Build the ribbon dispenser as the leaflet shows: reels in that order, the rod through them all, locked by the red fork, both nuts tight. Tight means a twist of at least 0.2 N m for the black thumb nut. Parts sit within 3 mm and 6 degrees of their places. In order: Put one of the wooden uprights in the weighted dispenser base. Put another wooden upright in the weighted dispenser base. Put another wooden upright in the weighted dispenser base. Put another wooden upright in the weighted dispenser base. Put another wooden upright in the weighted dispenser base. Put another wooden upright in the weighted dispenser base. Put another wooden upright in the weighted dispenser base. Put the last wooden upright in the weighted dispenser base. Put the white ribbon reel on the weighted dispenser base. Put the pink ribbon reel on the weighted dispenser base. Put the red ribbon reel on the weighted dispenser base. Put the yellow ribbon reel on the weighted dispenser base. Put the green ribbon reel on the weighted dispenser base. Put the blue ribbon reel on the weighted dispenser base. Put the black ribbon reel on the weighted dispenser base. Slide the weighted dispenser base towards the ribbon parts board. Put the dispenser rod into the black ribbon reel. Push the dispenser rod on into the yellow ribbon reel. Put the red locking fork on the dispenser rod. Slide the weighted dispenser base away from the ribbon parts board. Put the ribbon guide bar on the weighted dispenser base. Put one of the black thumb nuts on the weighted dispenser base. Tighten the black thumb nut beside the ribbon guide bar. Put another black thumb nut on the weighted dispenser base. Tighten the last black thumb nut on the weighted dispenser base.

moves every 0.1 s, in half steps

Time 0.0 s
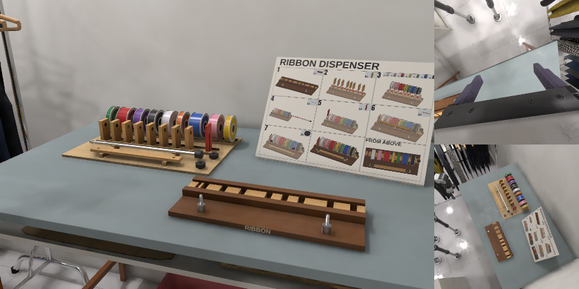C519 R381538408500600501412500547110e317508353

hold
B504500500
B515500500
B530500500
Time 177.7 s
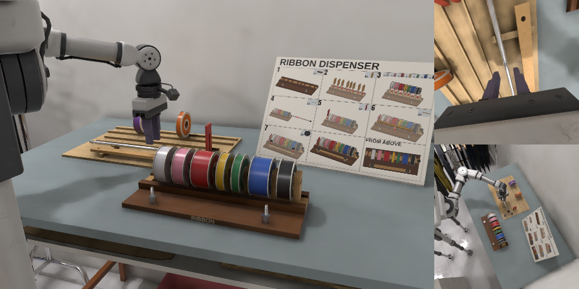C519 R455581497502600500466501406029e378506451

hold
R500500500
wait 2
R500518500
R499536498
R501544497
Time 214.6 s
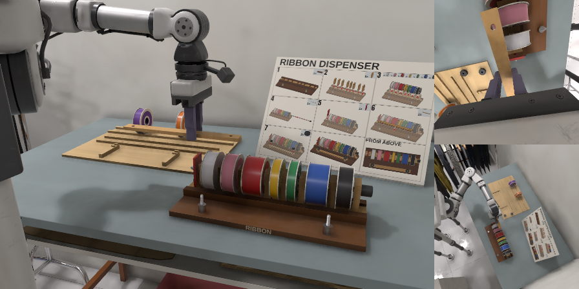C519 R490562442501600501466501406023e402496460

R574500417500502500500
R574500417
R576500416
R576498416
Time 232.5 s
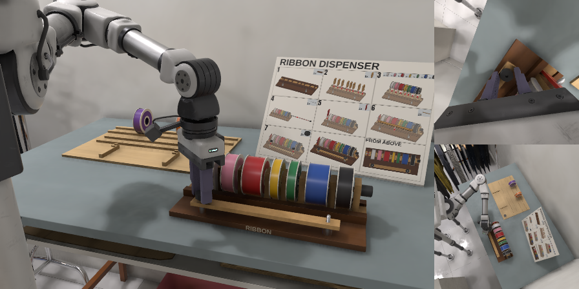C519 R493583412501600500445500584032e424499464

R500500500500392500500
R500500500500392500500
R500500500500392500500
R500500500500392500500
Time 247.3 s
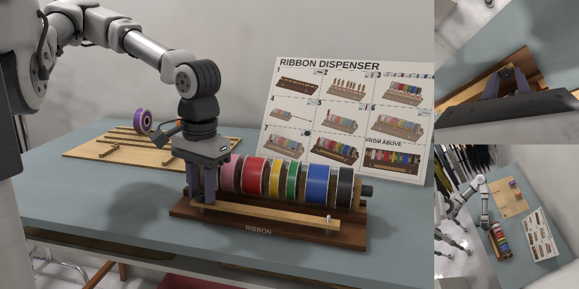C519 R493583412501600501423500564033e424499464

R500500500500392500500
R500500500500392500500
R500500500499392498500
R499500498499392498500
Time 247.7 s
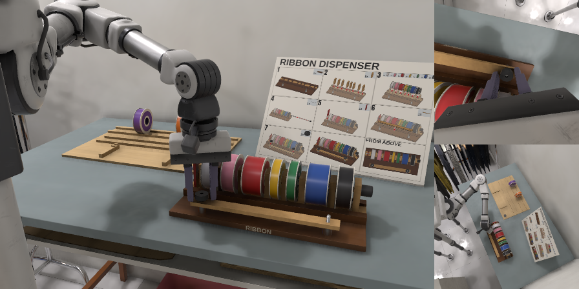C519 R493583412501600501402501480033e424499465

R499500498500392500500
R500500500500392500500
R501500502499392498500
R500500500499392498500
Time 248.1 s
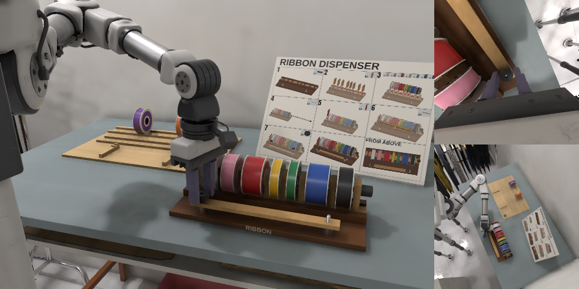C519 R493583412501600500446501416033e424499465

R500500500500392500500
R500500500500392500500
R500500500500392500500
R500500500499392498500
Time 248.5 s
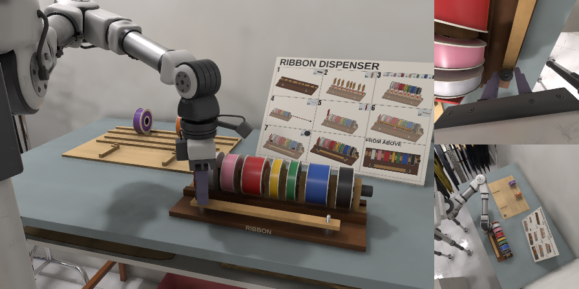C519 R493583412501600500523500403033e424500465

R500500500499392498500
R500500500500392500500
R500500500500392500500
R502500499500392500500
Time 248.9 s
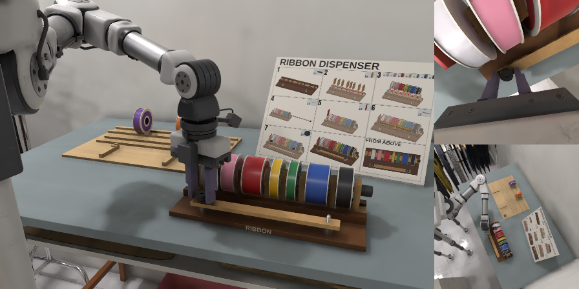C519 R493583412501600500586499448033e424500465

R500500500500392500500
R500500500500396500487
R500500500500424500500
R500500500500458500500
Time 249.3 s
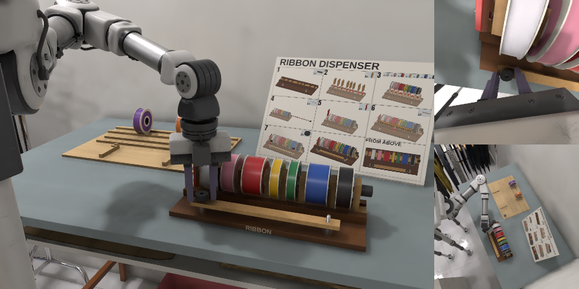C519 R493583412501600500599499516033e424501465

R500500500500482500500
hold
hold
hold
hold
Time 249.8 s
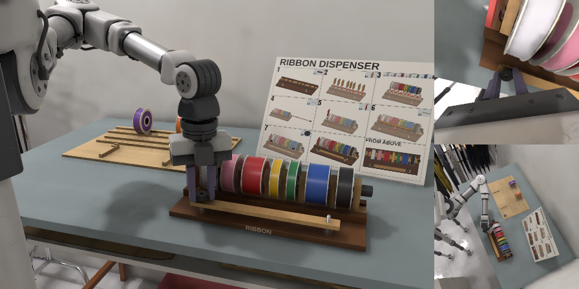C519 R493583412501600500597499524026e424501465

R500500500500526500500
R500500500500556500500
R500500500500582500500
R500500500500598500500
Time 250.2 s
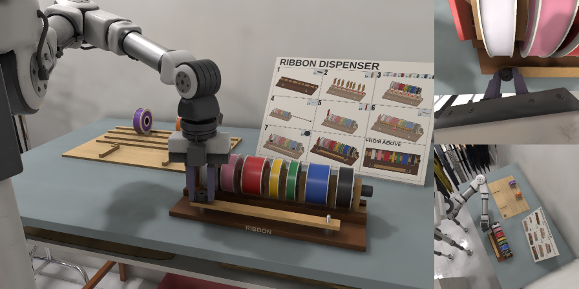C519 R493583412501600500598499479026e424500465

R500500500500606500500
R500500500500608500500
R500500500500608500500
R500500500500608500500
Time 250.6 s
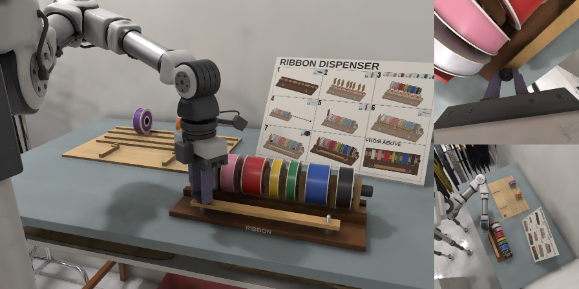C519 R493583412501600500554499416026e424499465

R500500500501608502500
R500500500501608502500e503502501
R502500499500608500500
R502500499500608500500
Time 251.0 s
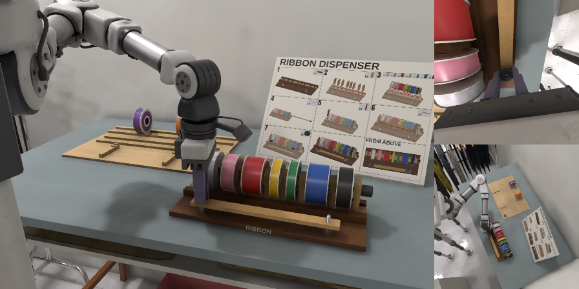C519 R493583412501600500477500403026e424499465

R502500499500608500500
R502500499500608500500
R502500499500610500500
R502500499500610500500
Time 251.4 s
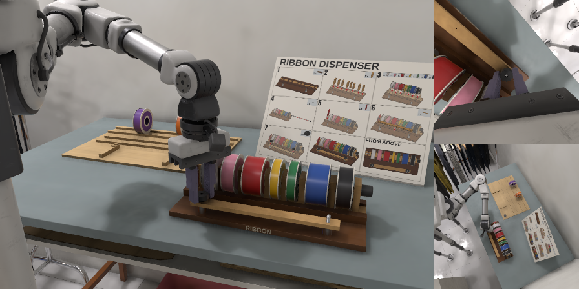C519 R493583412501600500414501449026e424499464

R502500499500608500500
R501500497500608500500
R501500497502608499500
R501500497500608500500e503506501
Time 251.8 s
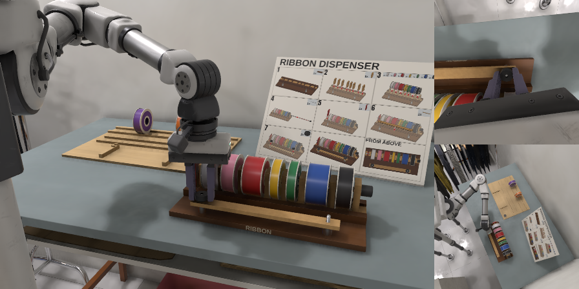C519 R493583412501600500403501525026e425498464

R499500498500608500500
R499500498500608500500
R499500498501608502500
R499500498501608502500
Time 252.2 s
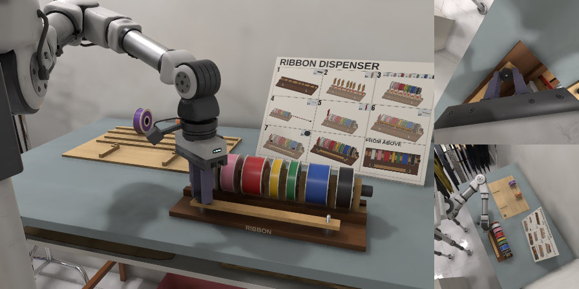C519 R493583412501600500450500587026e424498464

R499500498501608502500
R499500498501604502510
R499500498501576502507
R500500500500544500500e500504500
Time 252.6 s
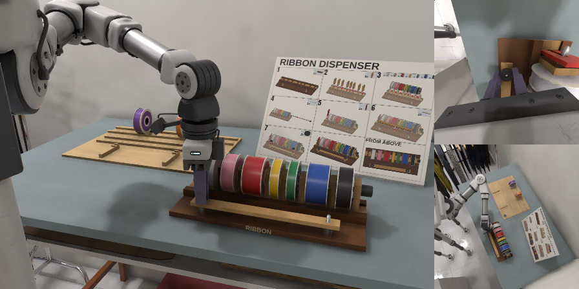C519 R493583412501600500509500600026e425498464

R500500500500518500500
hold
hold
hold
hold
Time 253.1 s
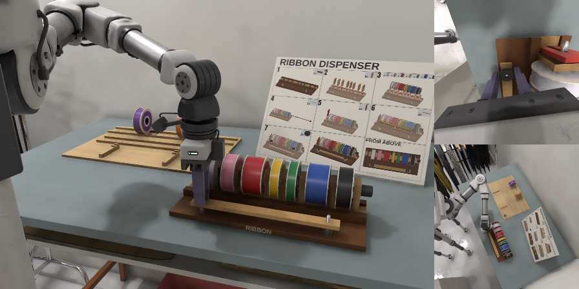C519 R493583412501600500517500599033e425498464

R500500500500474500500
R500500500500444500500
R500500500500418500500
R500500500500402500500
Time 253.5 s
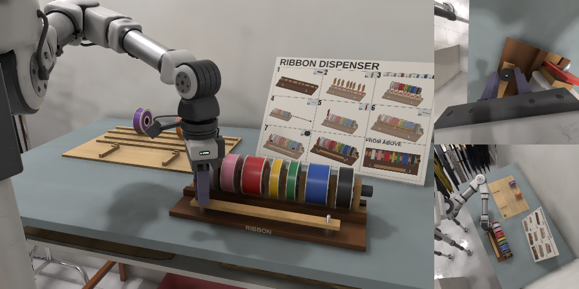C519 R493583412501600500472500596033e425498464

R500500500500394500500
R500500500500392500500
R500500500500392500500
R500500500499392498500
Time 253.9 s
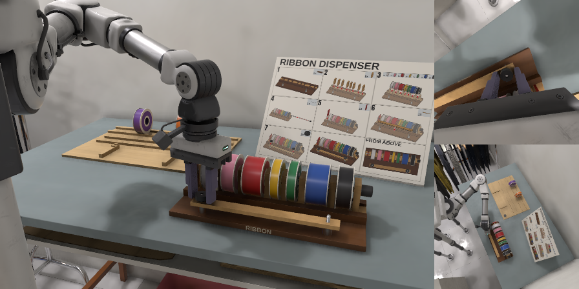C519 R493583412501600500412500547033e425498464

R500500500499392498500
R499500498500392500500
R500500500500392500500
R500500500500392500500
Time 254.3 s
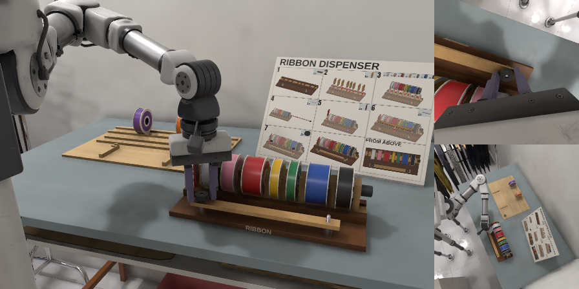C519 R493583412501600500405501470033e425499464

R500500500500392500500
R500500500500394500500
R500500500499394498500
R500500500499392498500
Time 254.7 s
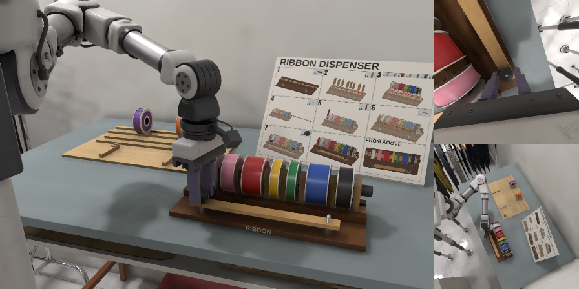C519 R493583412501600500455500411033e425499465

R500500500500392500500
R500500500500392500500
R500500500500392500500
R500500500500392500500
